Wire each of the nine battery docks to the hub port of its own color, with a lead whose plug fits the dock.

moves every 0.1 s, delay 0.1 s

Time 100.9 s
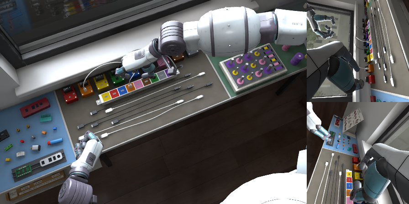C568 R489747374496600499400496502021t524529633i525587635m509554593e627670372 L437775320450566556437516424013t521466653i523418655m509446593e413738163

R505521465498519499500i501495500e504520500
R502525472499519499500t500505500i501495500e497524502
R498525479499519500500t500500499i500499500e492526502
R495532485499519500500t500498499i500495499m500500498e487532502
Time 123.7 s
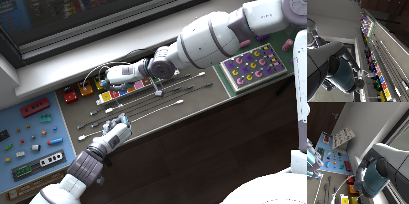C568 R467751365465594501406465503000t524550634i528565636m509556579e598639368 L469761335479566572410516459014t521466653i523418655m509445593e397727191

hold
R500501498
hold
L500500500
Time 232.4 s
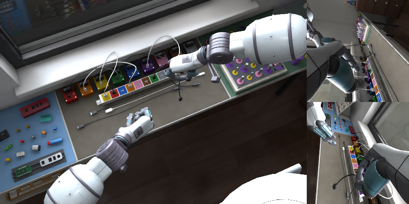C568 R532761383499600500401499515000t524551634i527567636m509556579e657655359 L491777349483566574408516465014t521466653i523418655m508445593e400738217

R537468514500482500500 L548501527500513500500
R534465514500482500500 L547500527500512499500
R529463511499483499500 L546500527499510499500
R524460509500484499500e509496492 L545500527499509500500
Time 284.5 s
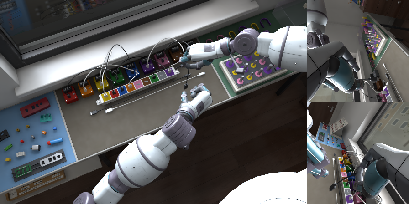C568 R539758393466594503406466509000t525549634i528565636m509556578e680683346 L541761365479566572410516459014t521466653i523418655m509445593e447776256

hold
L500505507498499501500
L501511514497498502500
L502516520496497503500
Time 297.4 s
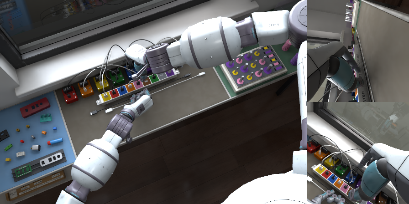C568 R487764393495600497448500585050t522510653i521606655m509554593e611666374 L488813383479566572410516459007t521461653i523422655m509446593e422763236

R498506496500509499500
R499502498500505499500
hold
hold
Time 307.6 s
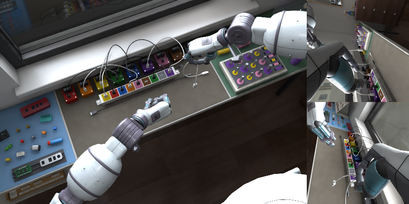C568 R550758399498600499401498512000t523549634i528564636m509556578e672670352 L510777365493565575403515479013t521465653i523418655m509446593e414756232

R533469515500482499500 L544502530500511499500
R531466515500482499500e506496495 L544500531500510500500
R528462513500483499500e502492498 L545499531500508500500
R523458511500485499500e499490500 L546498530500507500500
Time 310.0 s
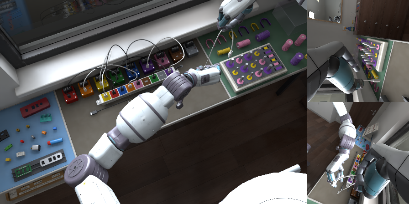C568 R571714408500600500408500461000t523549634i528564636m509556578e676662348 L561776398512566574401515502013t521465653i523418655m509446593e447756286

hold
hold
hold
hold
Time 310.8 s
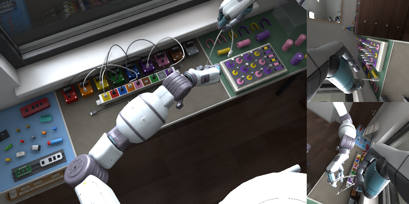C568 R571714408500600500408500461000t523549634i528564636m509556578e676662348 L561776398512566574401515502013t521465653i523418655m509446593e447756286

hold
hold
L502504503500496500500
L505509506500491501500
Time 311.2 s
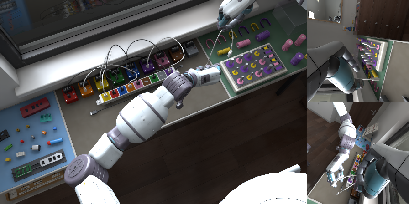C568 R571713408500600500408500461000t523549634i528564636m509556578e676662348 L561776399511566574401515501013t521465653i523418655m509446593e447756286

L509515507500487501500
L510516509500485501500
R501500500 L511517509500484501500
L510515510501483502500
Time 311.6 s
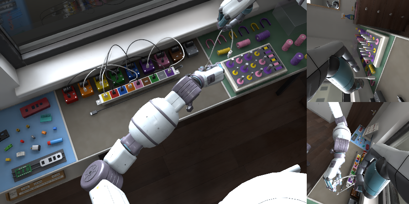C568 R571714408500600500408500461000t523549634i528564636m509556578e676662348 L564782402497567575403514483013t521465653i523418655m509446593e459766283

L508514508501486502500
L506510505500489501500
L502505503
hold
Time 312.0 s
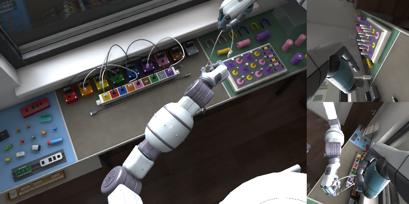C568 R571714408500600500408500461000t523549634i528564636m509556578e676662348 L567787405482567572407513465013t521465653i523418655m509446593e475776279

hold
hold
hold
L502503506501499499500t500498500i500502500
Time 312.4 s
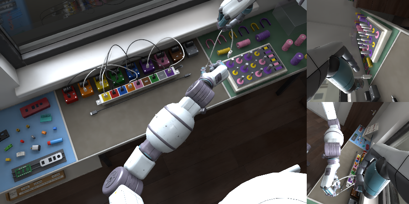C568 R571714408500600500408500461000t523549634i528564636m509556578e676663348 L566788405482566573407513465013t521465653i523418655m509446593e476776278

L502505512t500495500i500505500
L500505513i500505500
L498503510t500496500i500506500
L498503505500500499500t500496500i500506500
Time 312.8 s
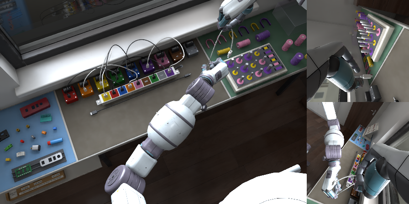C568 R571714408500600500408500461000t523549634i528564636m509556578e676662348 L567789410482566573408514464006t521461653i523423655m509446593e478776280

L499502502i501506500
L499501501t500496500i501506500
L500500501t500496500i501506500
L500500501t500496500i501506500
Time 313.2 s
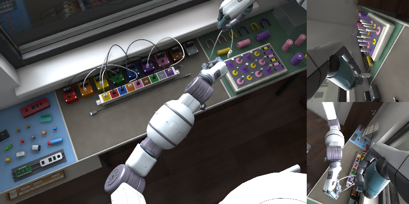C568 R571714408500600500408500461000t523549634i528564636m509556578e676663348 L566790411482566573408515464000t521457653i524430655m509446593e478775280

Lt500496500
Lt500499500
Lt501495499i501507498m500500499
Li501507498m500500496
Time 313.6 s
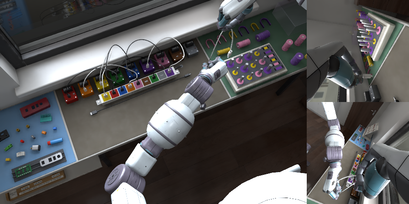C568 R571714408500600500408500461000t523549634i528564636m509556578e676663348 L566790411482566573408515464000t521455654i525433656m509446593e478775280

hold
R499503505500501501500 L495496499m500500496
R498510513500502502500 L487487498m500500497
R496518522499504505500 L477477497501500500500m500500497
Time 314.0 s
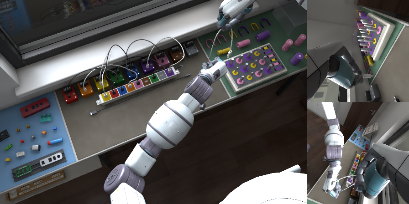C568 R571714409499600500407499462000t523549634i528564636m509556578e676663348 L565789411482566573408515464000t522455654i525434656m509446588e477775280

R494525530498507507500 L469469497e476493497
R494528535498508508500 L463470503501499500500t500494498i501507498m500500498e473489500
R494528535499508508500 L461475515t500493498e472483507
R494530535499508508500 L462487528501500500500t500492498i501508497m500499497
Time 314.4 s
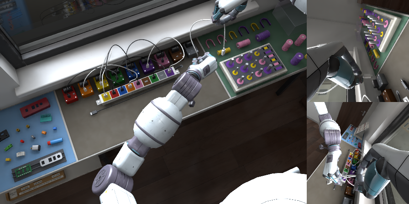C568 R568725422489599497405488471000t523549634i528564636m509556578e672668352 L551777411482565574408515464000t522455654i525434655m509446585e468772280

R495530536499508508500 L468501539
R494530536499508508500e484517511 L475514541i501508497m500499497
R495528535499508508500e484518511 L481524536i501509497
R495525531499507507500e484526510 L486532526t501492498i502511497m500500498
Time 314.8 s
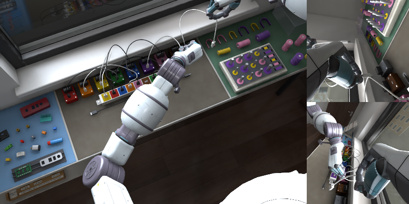C568 R564737437477597496404477483000t523549634i528564636m509556578e665675357 L538779427482564574408515464000t522454653i525433655m509445582e460763287

R495525529499507507500e485534508 L492539516m500500498
R495520526500506506500e486533506 L496536509m500500498
R497517521500505505500e488528504 L498531504
R498511513500503503500e491519502 L499521501
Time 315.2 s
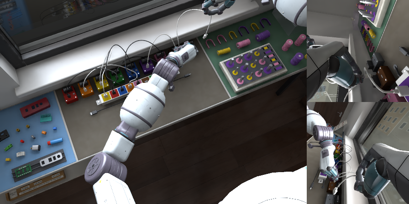C568 R562747449468595496406468492000t523549634i528564636m509556578e658688361 L535794433482564574408515464000t522455654i525435655m509445580e462763289

R499504505 L500509500
R499501500501501500500
R500501499 L500501499
hold
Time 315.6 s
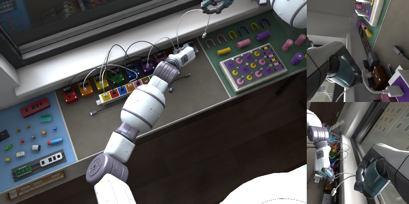C568 R561749451466594497406466494000t523549634i528564636m509556578e656693361 L535798433482564574408515464000t522455654i525435655m509445579e463763288

hold
hold
hold
hold
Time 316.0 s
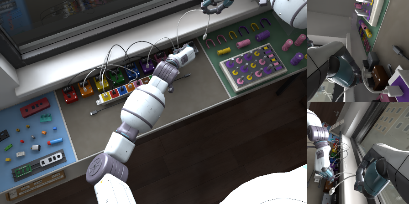C568 R561749452466594498406466494000t523549634i528564636m509556578e656693361 L535798434482564574408515464000t522455654i525435655m509445579e463763288

hold
hold
hold
L500500500500502500500
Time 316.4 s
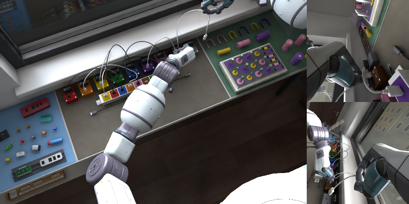C568 R561749451466594498406466494000t523549634i528564636m509556578e656693361 L535797434482564574408515464000t522455654i525435655m509445579e463763288

L499500500499504501500
L498501500499505501500
L498501500499505500500
L499501500499505500500
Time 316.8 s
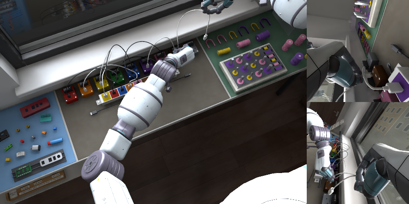C568 R562749451466594498406466494000t523549634i528564636m509556578e656692361 L535798434485565575406514469000t522455654i525435655m509445579e460760290

L499499501499505500500
L499500500
L499500500500501500500
hold
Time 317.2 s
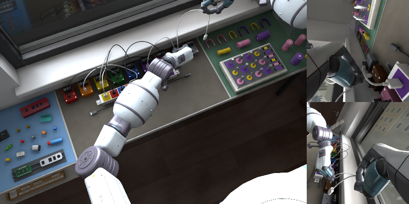C568 R561749452466594498406466494000t523549634i528564636m509556578e656692361 L535798434489565575404514474000t522455654i525435655m509445579e456755293

hold
hold
hold
R500501500 L501502500500500501500
L501503499500499503500
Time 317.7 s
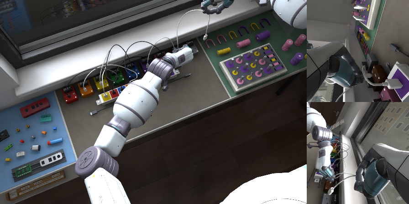C568 R562749451466594498406466494000t523549634i528564636m509556578e656693361 L535798434489565575404514474000t522455654i525435655m509445579e456755293

R500502500 L502504499500499503500
R500502500 L502503499500499503500
R500503500 L501503500
R500503500 L500505500
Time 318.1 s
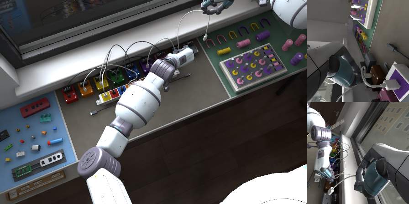C568 R562749451466594498406466494000t523549634i528564636m509556578e656693361 L535799433486565575404510473000t522455654i525435655m509445579e458757292

R500504500 L499507500
R500503500 L499507500
R500502500 L499508499
L498510499500500500500
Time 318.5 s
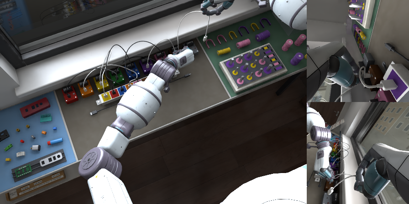C568 R561751451466594498406466494000t523549634i528564636m509556578e656694361 L535801433485564575404510473000t522455654i525435655m509445579e458757292

L498512499
L497514500
L497515500
L496515500
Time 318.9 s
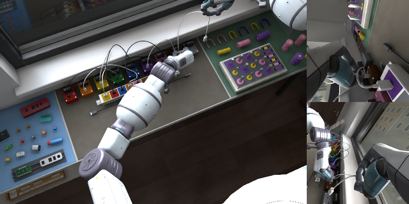C568 R562751451466594498406466494000t523549634i528564636m509556578e655694361 L535803433486564576404510473000t518454653i525434655m509445579e458758292

L496513500
hold
hold
Lt504492498i501509497m500500501
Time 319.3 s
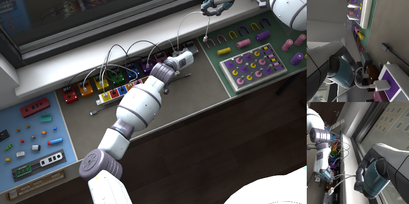C568 R562751451466594498406466494000t523549634i528564636m509556578e655694361 L535804433486563576404511473000t518454653i525434655m509445579e458758291

hold
Lm500500502
R499499503
R498499504 Li502510497
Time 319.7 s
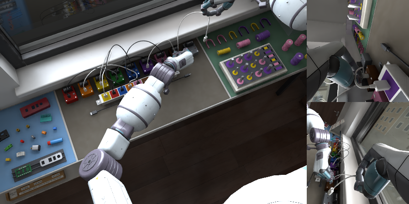C568 R562751451466594498406466494000t523549634i528564636m509556578e655694361 L535804433486563576404511473000t517454653i525434655m509445581e458758291

R498499504 Lt505490498i502511497
Lm500500499
Lt505492498i502510497
hold
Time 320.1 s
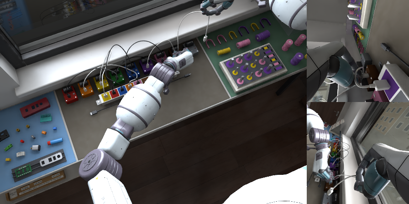C568 R561751451466594498406466494000t523549634i528564636m509556578e655694362 L535804433486563576404511473000t517453653i525433656m509445581e458758291

hold
L499506500t504494498i501509497m500500502
L501501500t504502499i500499499m500501506
R500500502 L501500501t504510500i499488500m500500507
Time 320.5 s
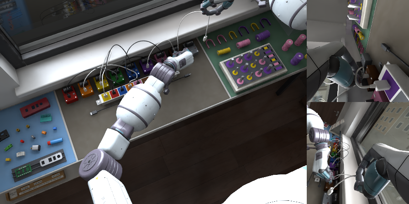C568 R561751452466594498406466494000t523549634i528564636m509556578e655694362 L535804433486564576404510473000t518454653i525434655m509445582e458758291

L500500500t504511500i499489499m500500508
Lt502510500i498482498m500500507
L500497498t500505500i498490499
L502493492i499494500
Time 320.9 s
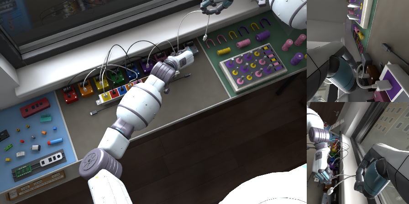C568 R561750452466594498406466494000t523549634i528564636m509556578e655694362 L535803433485564575404510473012t522465653i523420654m509445591e458758292

L504488484i500500501
L507483476
R499502498 L510476472500498499500
R494501490 L514472468500497499500
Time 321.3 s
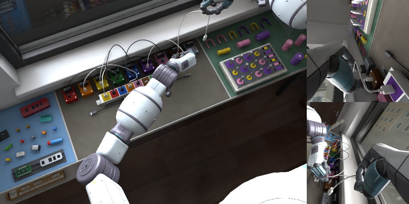C568 R561750452466594498406466494000t523549634i528564636m509556578e655694362 L537796425485564575404510473014t521466653i523418655m509445593e456760287

R489502480 L517471465500496498500
R482501468 L519469464500495498500
R477501460e520496489 L519469464499495498500
R475501456e519494490 L515469463500495498500
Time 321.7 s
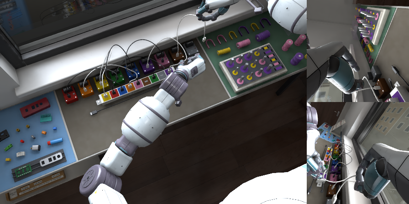C568 R555751442466594498406466494000t523549634i528564636m509556578e660693359 L544783410482565574406513467014t521466653i523418655m509445593e457768279

R474501455e516495491 L511471460500495498500
R473503454e513498492 L504476457499496499500
R474500456e511497493 L497476457500497499500
R474500456e508497495 L489481456500498499500
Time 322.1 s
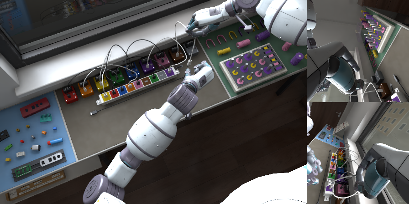C568 R544751423467594498406467494000t523549634i528564636m509556578e667691355 L547770393480565573409515461014t521466653i523418655m509445593e460774271

R474502455499499501500e506497497 L483486455499498500500
R473500455e504496498 L477489456
R474501456e502495499 L473492458
R475500457e500494500 L471494460500500500500
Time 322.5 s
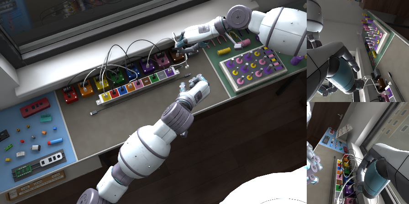C568 R533751404466594498406466494000t523549634i528564636m509556578e670689353 L539764374478566572410515459014t521466653i523418655m509445593e452777259

R476501459e498495502 L472495462
R481501467e497496503 L478497469
R487501477e497497503 L485498479
R494501489e498498501 L493499491
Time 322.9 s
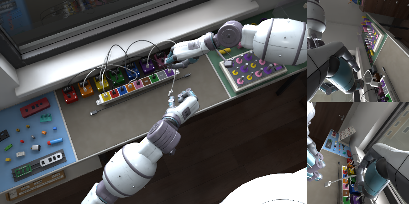C568 R524751388466594498406466494000t523549634i528564636m509556578e669686354 L528761359479565573410516460014t521466653i523418655m509445593e440775245

hold
hold
L500502500
hold
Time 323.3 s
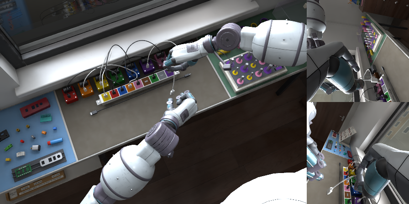C568 R523752386466594497406466494000t523549634i528564636m509556578e669686354 L528761358479566572410515459014t521466653i523418655m509445593e438774243

hold
R500500499
R500501498 L499500500
hold
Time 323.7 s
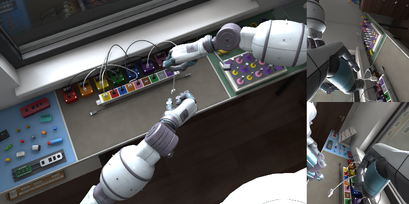C568 R523752386466594497406466493000t523549634i528564636m509556578e669686354 L527761358479566572410515459014t521466653i523418655m509445593e438774242

hold
hold
hold
L501506506499498500500
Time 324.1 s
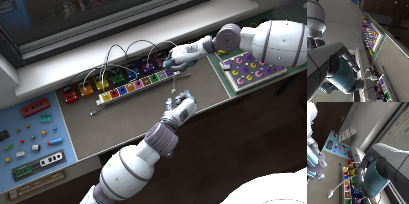C568 R523752386466594497406466494000t523549634i528564636m509556578e669686354 L527761358479566572410515459014t521466653i523418655m509445593e438774242

L502512513499496501500
L503518519499495501500
R500500500 L504520521498494501500
L503518518498495501500
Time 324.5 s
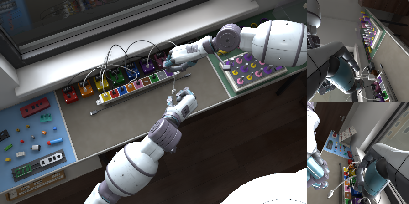C568 R523752386466594497406466494000t523549634i528564636m509556578e669686354 L528767364474567570412514454014t521466653i523418655m509445593e442776244

L502513513499496501500
L501507507
hold
hold
